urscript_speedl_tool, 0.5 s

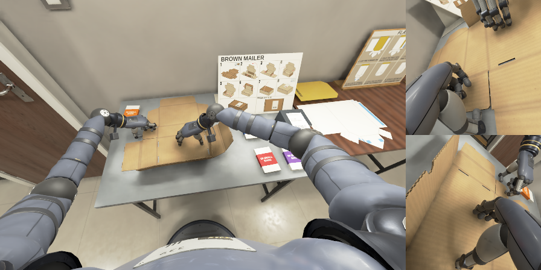R -58 611 400, -1 100 2, -100 -1 -1, 88, tips 15 -5 125, 21 99 125, 4 96 125, -13 100 121, -28 99 105. L -284 626 466, 12 99 7, -87 14 -46, 28, tips 15 -16 107, 16 -75 108, 6 -44 74, -10 -40 66, -22 -39 60. Base. Head -6 54. Camera 628, 0 81 59, 100 0 0

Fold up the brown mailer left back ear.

speedl(in_tool([0.000, 0.000, 0.000, 0.00, 0.00, 0.00]), a=5) # right
rq_move(0) # right
set_thumb([0.000, 0.000, 0.000]) # right
set_index([0.000, 0.000, 0.000]) # right
set_middle([-0.002, 0.006, -0.002]) # right
set_ring([0.000, 0.000, 0.000]) # right
set_little([0.000, 0.000, 0.000]) # right
speedl(in_tool([0.003, -0.016, -0.056, 0.72, 0.00, 0.00]), a=5) # left
rq_move(193) # left
set_thumb([0.002, -0.004, -0.004]) # left
set_index([0.000, 0.000, 0.000]) # left
set_middle([0.000, 0.000, 0.000]) # left
set_ring([0.000, 0.000, 0.000]) # left
set_little([0.000, 0.000, 0.000]) # left
set_base([0.000, 0.000, 0.000])
set_head([0.00, 0.00])
